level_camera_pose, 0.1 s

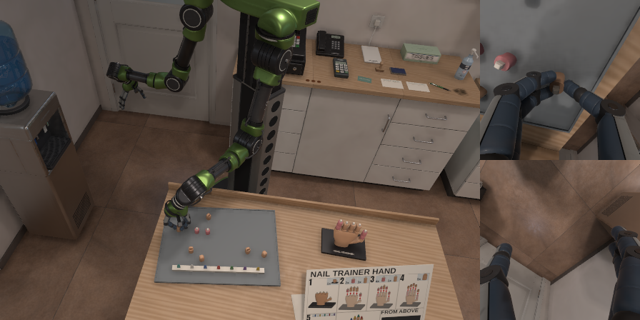R -530 1319 1740, 0 100 0, -72 0 -69, 126, tips 0 -75 146, 12 74 147, -12 74 147. L -173 1282 876, 0 100 0, -98 0 -22, 8, tips 0 12 144, 12 -13 146, -12 -14 146. Base. Camera 2182, 4 71 70, 100 -6 0
R367830685500600500428500431126t500500500i500500500m500500500 L457820469500600500402500478008t500500500i500500500m500500500 B500500500

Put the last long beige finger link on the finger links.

L457820469500600500402500478001t500486494i500512495m500512495
